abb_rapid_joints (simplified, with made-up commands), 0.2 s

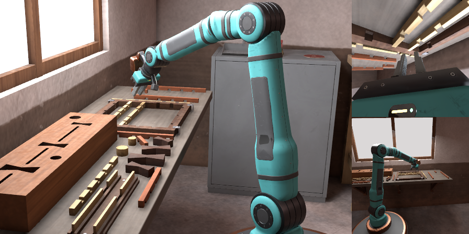R joints 50 7 106 2 27 -3, 567 -599 78, 42 -48 -77, 75 66 0, 21. Camera 369 1407 546, 2 -96 -28, -100 -2 1
MoveAbsJ [50.0,6.9,105.9,2.0,27.4,-2.6], v10, fine, tool0;
g_MoveTo 20.5;

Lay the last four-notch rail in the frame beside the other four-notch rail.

MoveAbsJ [55.1,8.6,103.8,22.8,31.4,-34.0], v500, fine, tool0;
